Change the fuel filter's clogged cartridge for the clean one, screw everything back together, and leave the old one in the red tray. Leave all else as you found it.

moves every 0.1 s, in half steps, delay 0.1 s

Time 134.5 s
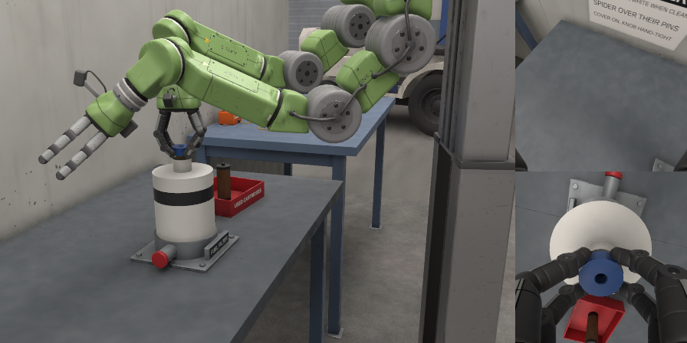C517 R454572532499600500400500509017t519484645i518516646m482517645r482484645e522533564 L411561477424565494491500600126t519598629i518402631m482402631r482598631e532544487

Rt499516493i501477490m501477490r501522490
R503496501500498500500t500506498i500492497m500492497r500508497
R503496501500496500500t500499500i500501500m500501500r500499500
R503496501500494500500t500499500r500499500
R503498501500494500500t500498500i500501500m500501500r500499500
R503498501501490502500t500498500i500501500m500502500r500499500
R503498501501478502500t499494500i500506500m500506500r500495500
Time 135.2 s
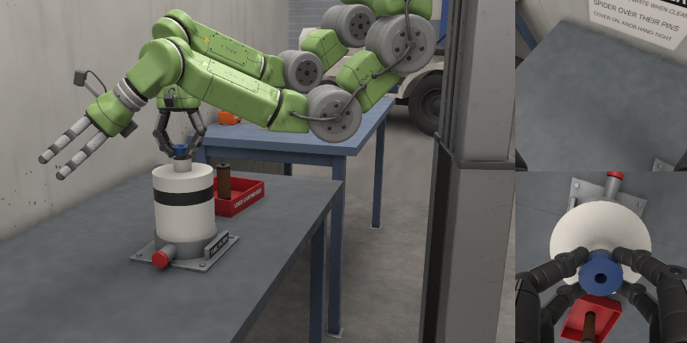C517 R454572532499600500400499505022t520481646i518519646m482519646r482481646e521533564 L411561477424565494491500600126t519598629i518402631m482402631r482598631e532544487

R504498502500442500500t499490500i500511500m500511500r500490500
R504498502500408500500i500509500m500509500r500489500
R502500503502394499500r500494500
R502500503502392499500t500499501r500498501
R504498502500392500500
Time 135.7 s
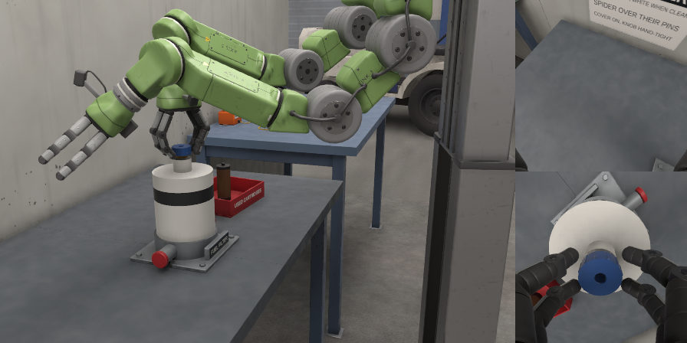C517 R454572532499600500422500438042t519471646i518529646m482529646r482470646e522532564 L411561477424565494491500600126t519598629i518402631m482402631r482598631e532544487

R504498502500390500500
R503498501500390500500
R504500502500392500500
R502498503501392502500
R503498501501390502500
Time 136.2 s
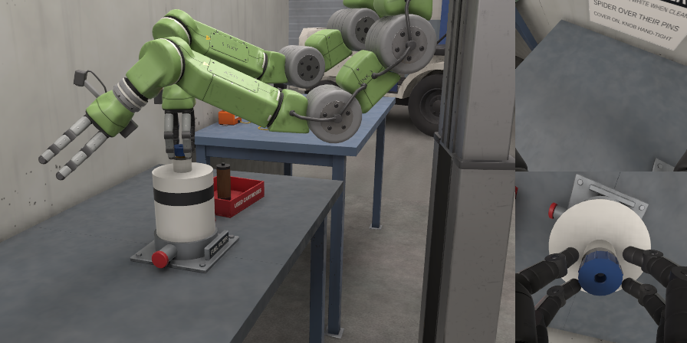C517 R454572532499600500513500401043t519471647i518529646m482530646r482470647e522530564 L411561477424565494491500600126t519598629i518402631m482402631r482598631e532544487

R503498501500390500500
R504498502502392499500
R502498503501392502500
R501498502501390502500
R504500502500392500500
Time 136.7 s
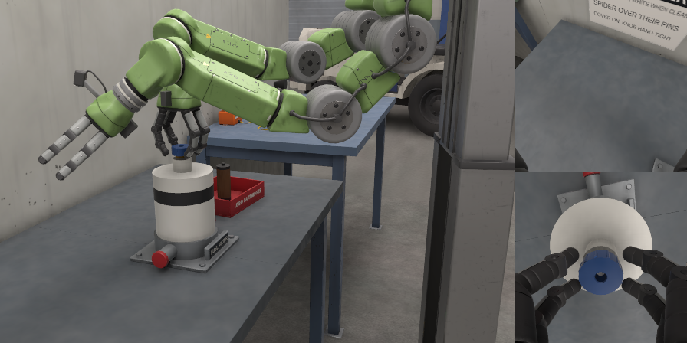C517 R454572532499600500592501461043t519471647i518529646m482530646r482470647e523527565 L411561477424565494491500600126t519598629i518402631m482402631r482598631e532544487

R503498501500392500500
R502498503501392502500
R504498502501390502500
R503498501500390500500
R503498501502390499500e500470500 Le497502499
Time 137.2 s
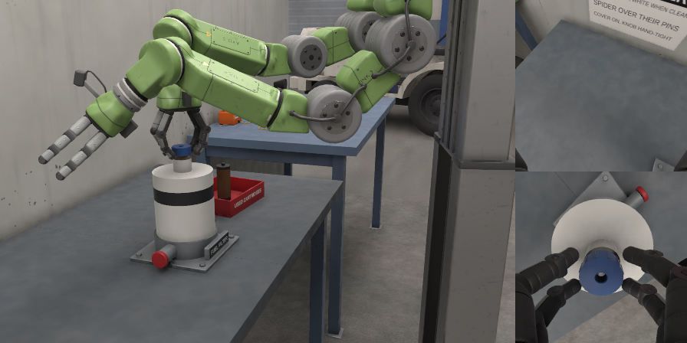C517 R455572532499600500580501560043t519471647i518529646m482530646r482470647e524524565 L411561477424565494491500600126t519598629i518402631m482402631r482598631e532544487

R502498503500392500500
R504498502500392500500
R504500502501392502500
R501498502501390502500
R501498502500390500500
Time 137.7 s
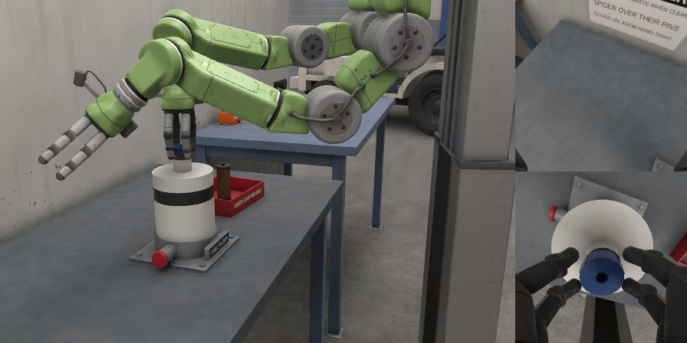C517 R455572532499600500490500600043t519471647i518529646m482530646r482470647e525518565 L411561477424565494491500600126t519598629i518402631m482402631r482598631e532545487

R503498501500400500500
R502498503500438500500
R504498502500478500500
hold
hold
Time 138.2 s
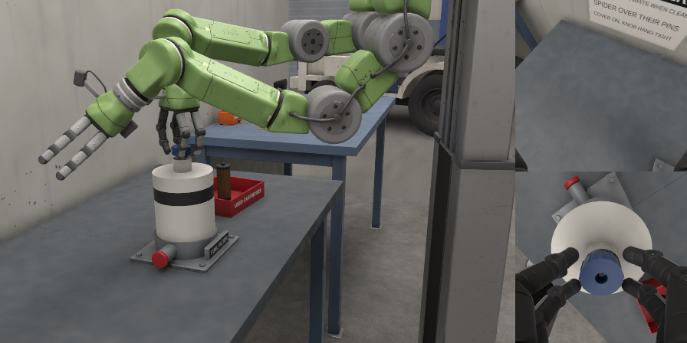C517 R454572532499600500436500577043t519471647i518529646m482530646r482470647e525515565 L411561477424565494491500600126t519598629i518402631m482402631r482598631e532545487

R502500503500502500500t500503500i500498501m500498501r500503500
R502500503500504500500t500509500i500492501m500493501r500509500
R503498501500506500500t500512500i500488500m500489500r500512500
Rt500506500i500494500m500489500r500507500
R503498501500504500500t500504500i500494500m500494500r500506500
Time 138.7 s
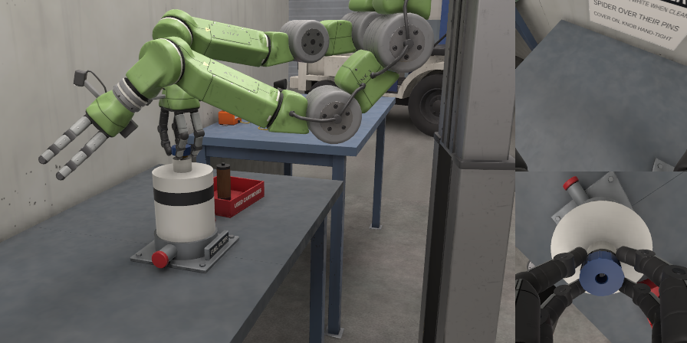C517 R454572532500600500438500579024t519481647i518521647m482522647r482479647e525516565 L411561477424565494491500600126t519598629i518402631m482402631r482598631e532545487

R502498503500512500500t500505498i500494498m500495498r500506498
R502498503498550501500t500513495i500481493m500483493r500518493
R502498503498590501500t500518492i500475489m500475489r500525489
R504498502500606500500t500513495i500482493m500482493r500518493
R503496501500610500500t499514494i500481492m500482492r500518492
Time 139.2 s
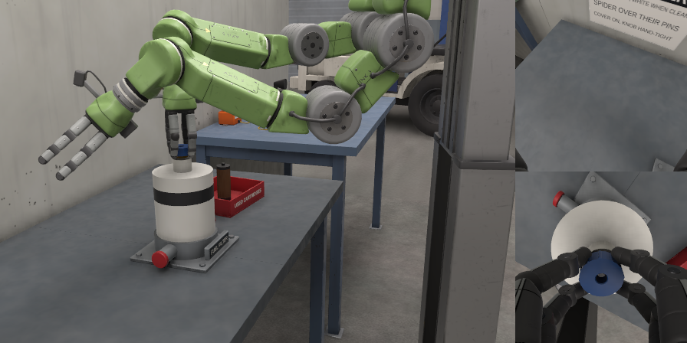C517 R454572532500600500481500598018t519484646i518517646m482518646r482483646e525517565 L411561477424565494491500600126t519598629i518402631m482402631r482598631e532545487

R503496501498610501500t499515494i500480492m500481492r500520492
R503496501498610501500i500479490m500479491r500521491
R503496501500610500500i500479491
R503496501500610500500i500480491m500481492r500519492
R503496501498610501500t499514494i500481492
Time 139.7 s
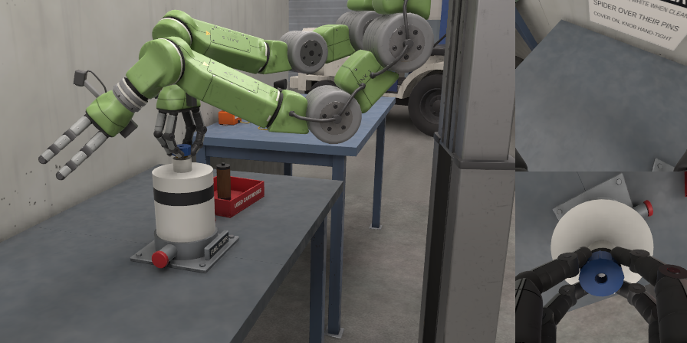C517 R454572532499600500575500566017t519484646i518517646m482518646r482483646e524522565 L411561477424565494491500600126t519598629i518402631m482402631r482598631e532545487

R503496501498610501500r500518492
R503496501500610500500m500482492
R503496501500610500500
R503496501498610501500
R503496501498610501500
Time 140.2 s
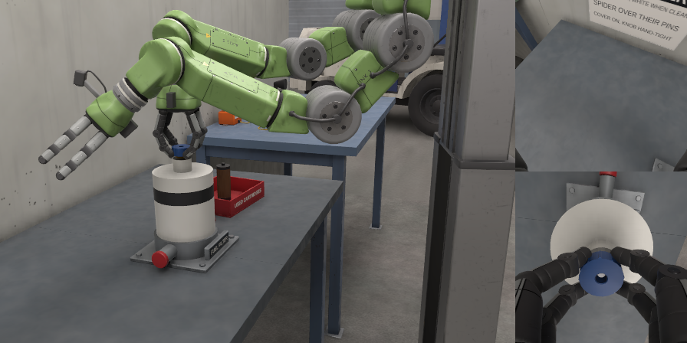C517 R454572532499600500595501469018t519484646i518517646m482518646r482483646e523526565 L411561477424565494491500600126t519598629i518402631m482402631r482598631e532545487

R503496501498612501500
R503496501498610501500
R503496501498610501500
R503496501498610501500
R503496501497610499500
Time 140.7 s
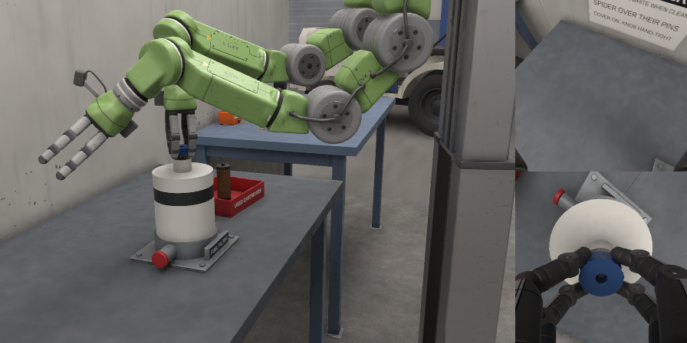C517 R455572532499600500520501402017t519484646i518517646m482518646r482483646e523529564 L411561477424565494491500600126t519598629i518402631m482402631r482598631e532545487

R503496501497610499500
R503496501500610500500
R503496501500610500500
R503496501498610501500
R503496501498610501500
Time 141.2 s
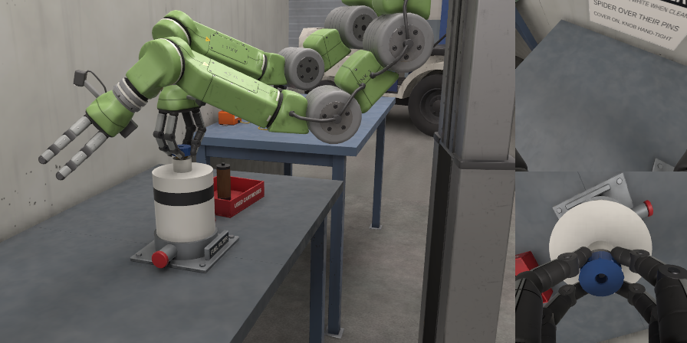C517 R455572532500600500426500433017t519484646i518517646m482518646r482483646e522531564 L411561477424565494491500600126t519598629i518402631m482402631r482598631e532545487

R503496501500612500500
R503496501500604500500
R503496501499564503500
hold
R503496501500502500500
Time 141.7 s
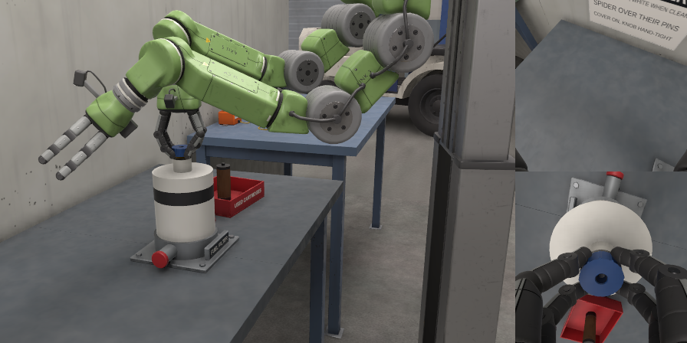C517 R455572532499600500400499507017t519484646i518517646m482518646r482483646e522533564 L411561477424565494491500600126t519598629i518402631m482402631r482598631e532545487

hold
R501496502500500500500
Rt499511496i501485494m501485495r501515495
R503496501500498500500t500504499i500495499m500495499r500505499
R503496501500496500500t500499500i500501500m500501500r500499500
R501498502500496500500t500499500i500501500m500501500
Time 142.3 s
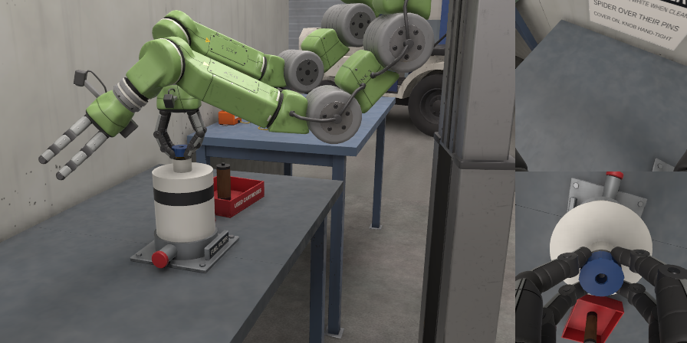C517 R455572532500600500400500507018t519483646i518518646m482518646r482483646e522532564 L411560477424565494491500600126t519598629i518402631m482402631r482598631e532545487

R503498501500494500500t500498499i500501499m500502499r500499499
R504498502501490502500t500498500i500502500m500502500r500499500
R504498502501478502500t500494500i500506500m500506500r500495500
R504498502500444500500t499490500i500511500m500510500r500489500
R504500502500410500500i500509500m500507500r500490500
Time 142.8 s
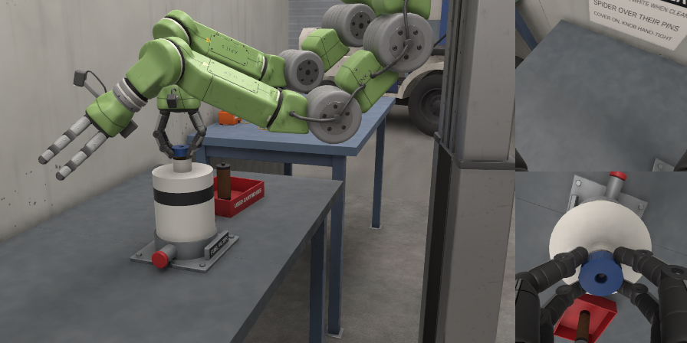C517 R454572532499600501400499496026t519479646i518521646m482522646r482479646e522532564 L411561477424565494491500600126t519598629i518402631m482402631r482598631e532545487

R502500503500394500500i500505500m500504500r500495500
R502498503500390500500
R504498502502390499500
R503498501502390499500
R501498502500392500500
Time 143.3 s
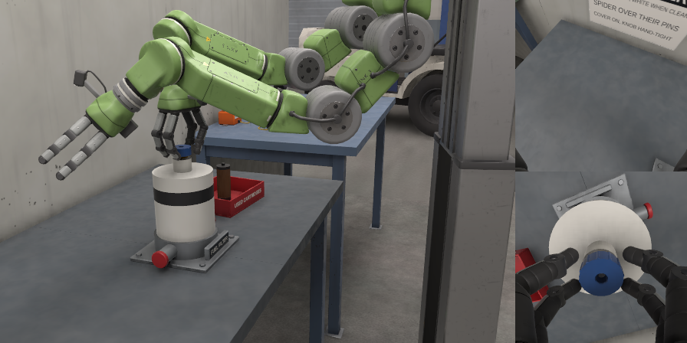C517 R455572532499600500445500416043t518471646i518529646m482529646r482470646e522531564 L411561477424565494491500600126t519598629i518402631m482402631r482598631e532545487

R502498503500392500500
R504498502501390502500
R504498502501390502500
R503498501500392500500
R503498501500392500500
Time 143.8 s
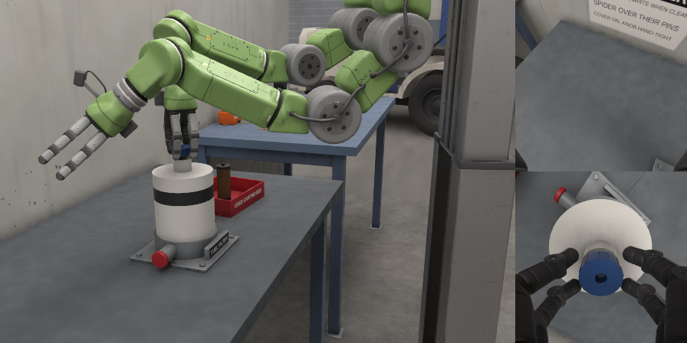C517 R455572532499600500544501410043t518471646i518529646m482529646r482470646e523529564 L411561477424565494491500600126t519598629i518402631m482402631r482598631e532545487

R502498503500390500500
R502498503501390502500
R503500501501392502500
R503498501500390500500
R504498502502390499500
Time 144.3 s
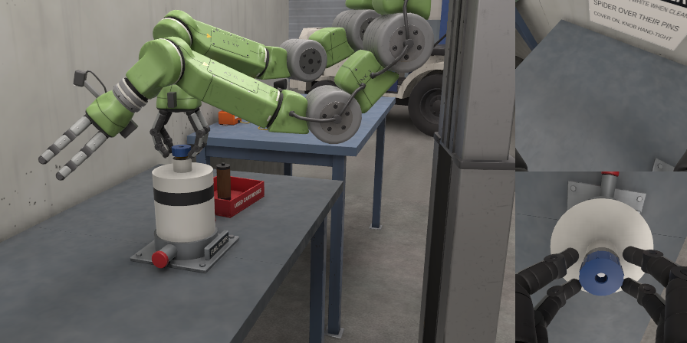C517 R454572532499600500600501492043t518471646i518529646m482529646r482470646e524526565 L411561477424565494491500600126t519598629i518402631m482402631r482598631e532545487

R502498503501392502500
R503498501500392500500
R503498501500390500500
R502498503501390502500
R502498503501392502500
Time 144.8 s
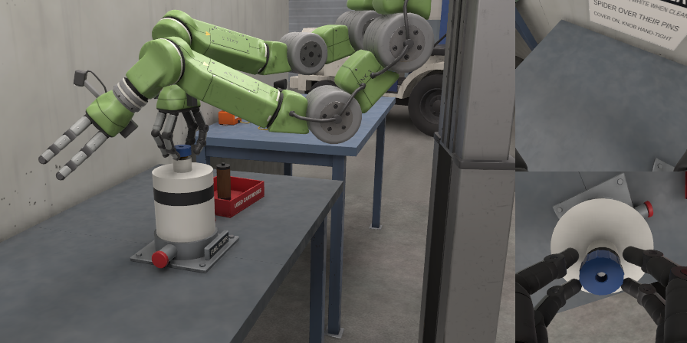C517 R455572532500600500557500582043t518471646i518529646m482529646r482470646e524522565 L411561477424565494491500600126t519598629i518402631m482402631r482598631e532545487

R503498501500392500500
R503498501500390500500
R502498503500390500500
R502498503500398500500
R503498501500438500500
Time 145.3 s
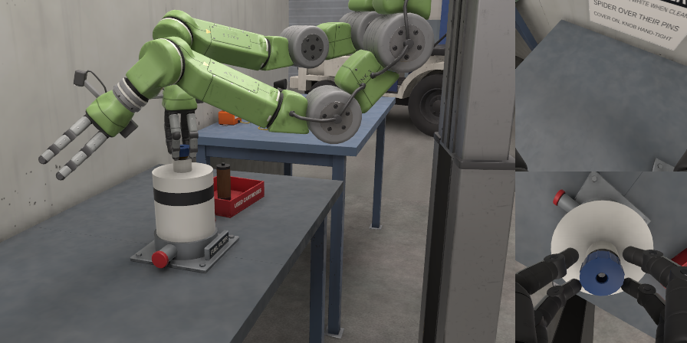C517 R454572532499600500458500591043t518471646i518529646m482529646r482470646e525518565 L411561477424565494491500600126t519598629i518402631m482402631r482598631e532545487

R503498501500478500500
hold
R502498503
Rt500502500i500498500m500498500r500503500
R502498503500504500500t500507500i500492500m500493500r500508500
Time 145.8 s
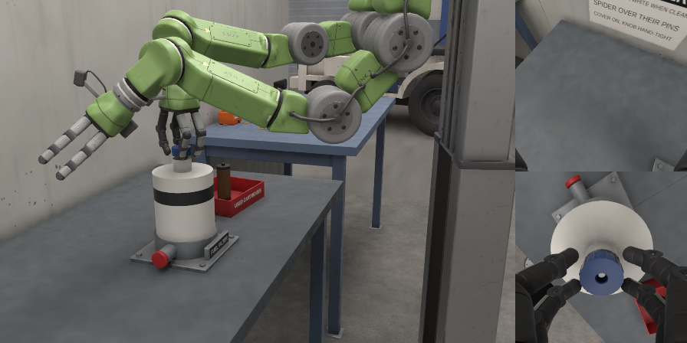C517 R454572532500600500434500576043t518471646i518529646m482529646r482470646e525517565 L411561477424565494491500600126t519598629i518402631m482402631r482598631e532545487

Rt500511500i500488500m500489500r500512500
R503498501500504500500t500505500i500495500m500496500r500504500
R503498501500506500500t500509498i500486496m500486496r500514496
Rt500520491i500470485m500470486r500531485
R503498501498512501500t500526487i500463479m500463480r500537479
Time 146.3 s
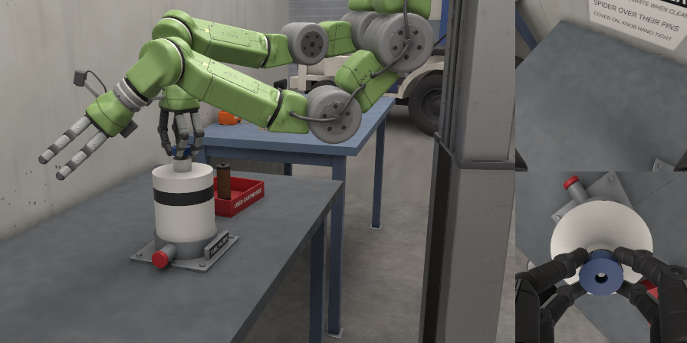C517 R454572532500600500438500578021t518482646i518518646m482518645r482482646e524517565 L411561477424565494491500600126t519598629i518402631m482402631r482598631e532545487

R503498501499550503500i500466481r500534481e500494500 Le497502499
R503496501500588500500t499524488i500465480m500464480r500535480
R503496501500606500500t499527485i500462476m500462476r500538476
R503496501498610501500t499529483i500459473m500459473r500541473
R503496501498610501500
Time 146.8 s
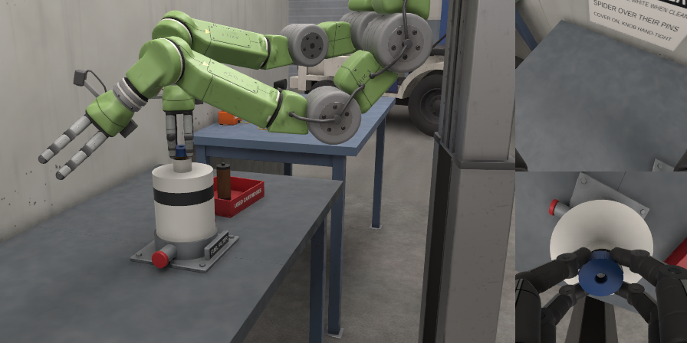C517 R455573532500600500499500600016t519484644i518516645m482516645r482484645e524518565 L411560477424565494491500600126t519598629i518402631m482402631r482598631e532545487

R501496502498610501500t499528484r500540474
R501496502500612500500i500460474m500460474r500539475
R503496501500612500500
R503496501498610501500
R503496501498610501500
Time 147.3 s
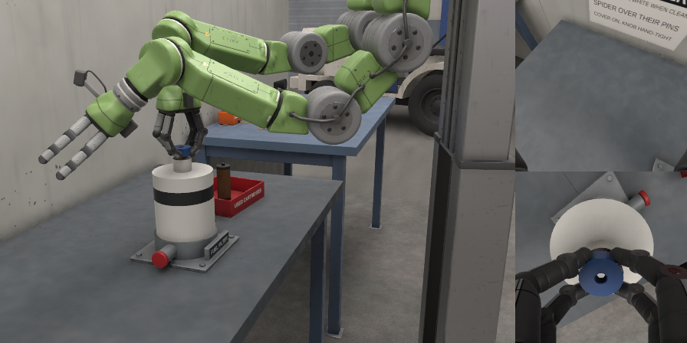C517 R455573532500600500586500550016t519484644i518516645m482516645r482485644e524522565 L411561477424565494491500600126t519598629i518402631m482402631r482598631e532545487

R503496501500610500500
R504496502500610500500
R504496502500610500500
R504496502500610500500
R504496502498610501500
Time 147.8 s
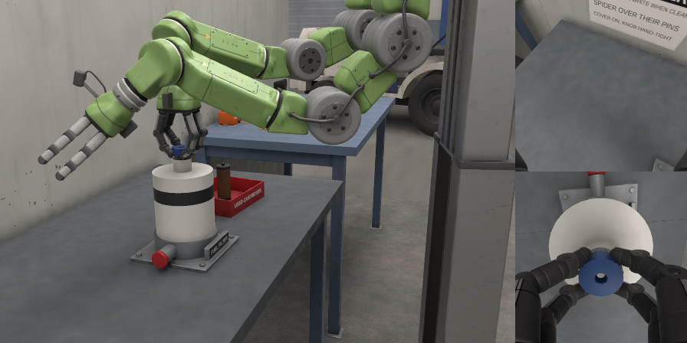C517 R454573532500600500587500451016t519484644i518516645m482516645r482485645e523526565 L411561477424565494491500600126t519598629i518402631m482402631r482598631e532545487

R504496502498610501500t499527485i501461475
R504496502500610500500
R503496501500610500500
R504496502500610500500
R504496502498610501500
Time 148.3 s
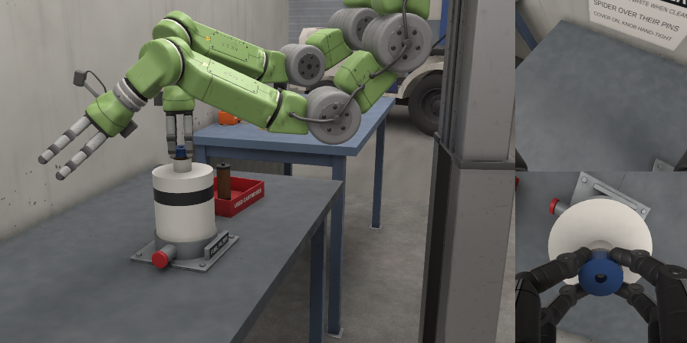C517 R454573532499600500502500400016t520484644i518516645m482516645r482485645e523529564 L411561477424565494491500600126t519598629i518402631m482402631r482598631e532545487

R504496502498610501500
R504496502500610500500
R503496501500610500500t498527485i501461475m501461474
R503496501498610501500i501461476m501461475r501538476
R503496501498610501500
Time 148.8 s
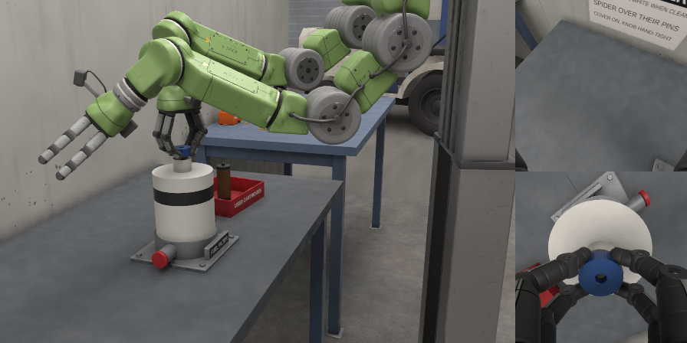C517 R454573532499600500414500448016t519484644i518516645m482516645r482485645e522531564 L411561477424565494491500600126t519598629i518402631m482402631r482598631e532545487

R503496501498604501500
R503496501500564500500
R503496501500522500500i501461475m501460474r501539475
Ri501461475m501461474r501539475
Ri501461475m501461474r501538475
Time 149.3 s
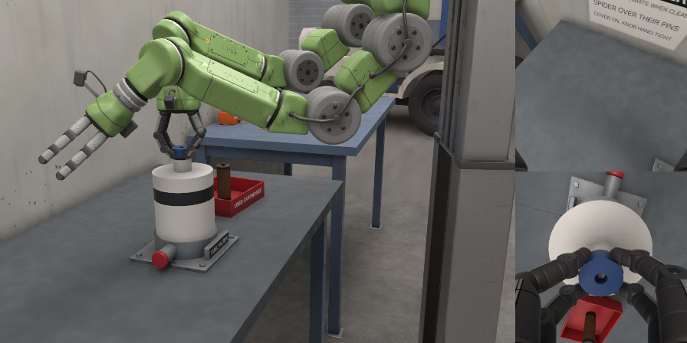C517 R454573532499600500400499506016t519484644i518516645m482516645r482485645e522532564 L411561477424565494491500600126t519598629i518402631m482402631r482598631e532545487

Rt499521490i501469484m501468483r501531484
R503496501500498500500t500507497i500488496m500488496r500511496
R503496501500496500500t500499500i500500501m500500501r500500501
R503496501500494500500t500499500i500501500m500501500r500499500
R503498501500492500500t500499499i500501499m500502499r500500499
R503500501500488500500t500499500i500501499m500502499r500500499
R504498502500478500500t499494501i500506500m500506500r500494500
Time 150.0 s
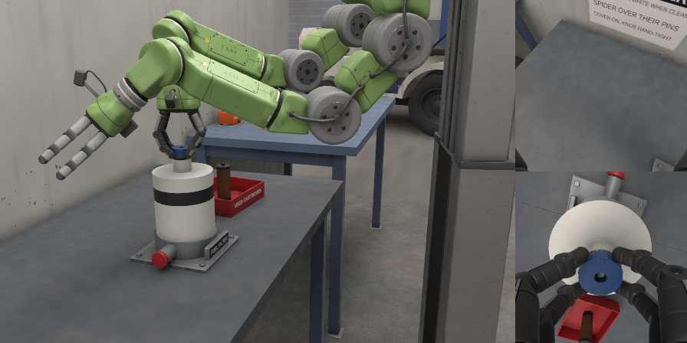C517 R454573532499600500400499502022t520481645i518519646m482518645r482481646e522532564 L411561477424565494491500600126t519598629i518402631m482402631r482598631e532545487

R504498502500444500500t499489502i500510501m500511501r500490501
R504498502500410500500t499491501r500489501
R503498501500394500500m500506501r500494501
R504500502500392500500t500499500
R502498503500390500500
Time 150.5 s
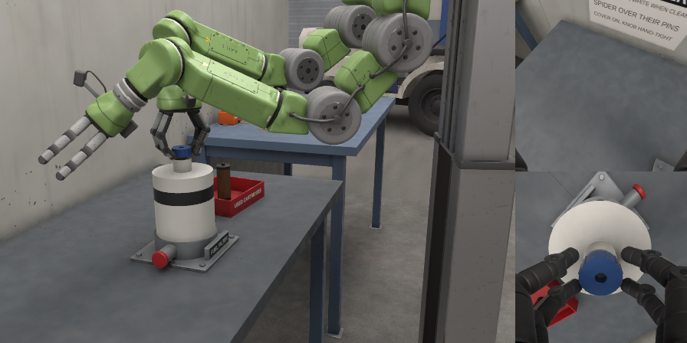C517 R454572532499600500417499444042t519471646i518528646m482529646r482470646e522531564 L411561477424565494491500600126t519598629i518402631m482402631r482598631e532545487

R502498503500390500500
R503498501500392500500
R503498501501390502500
R504498502501390502500
R504498502502390499500
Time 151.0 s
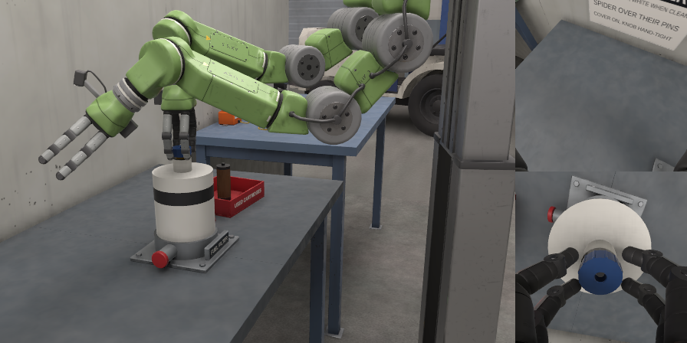C517 R454572532499600500506500400042t519471646i518529646m482530646r482470647e523530564 L411561477424565494491500600126t519598629i518402631m482402631r482598631e532545487

R502498503502392499500
R501500502500392500500
R501498502501390502500
R504498502501390502500
R504498502500390500500
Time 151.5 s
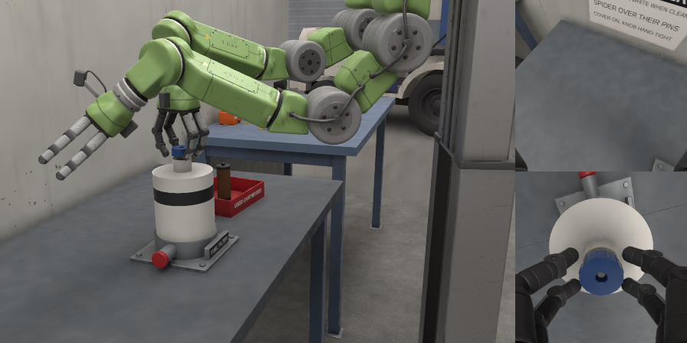C517 R454573532499600500589501454042t519471646i518529646m482530646r482470647e523527565 L411561477424565494491500600126t519598629i518402631m482402631r482598631e532545487

R503498501500392500500
R504498502500392500500
R504498502500390500500
R501498502501390502500
R502500503501392502500
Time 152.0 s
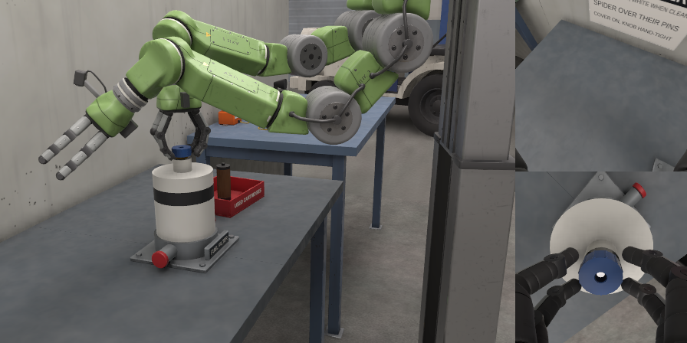C517 R455572532500600500584501554042t519471646i518529646m482530646r482470647e524523565 L411561477424565494491500600126t519598629i518402631m482402631r482598631e532545487

R504498502500392500500
R503498501500390500500
R503498501500390500500
R504498502500392500500
R502498503501392502500
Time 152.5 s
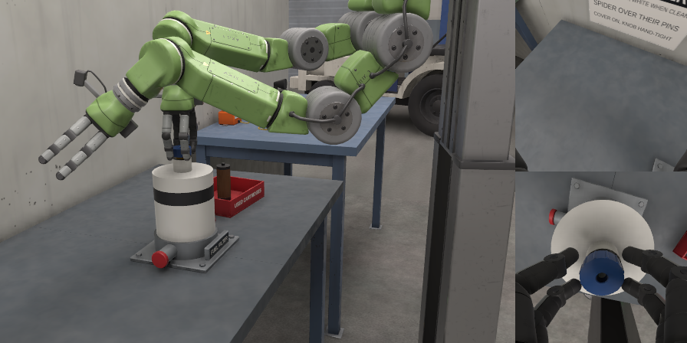C517 R455573532500600500497500600042t519471646i518529646m482530646r482470647e524520565 L411561477424565494491500600126t519598629i518402631m482402631r482598631e532545487

R501498502501398502500
R503498501500436500500
R504500502500478500500
hold
hold
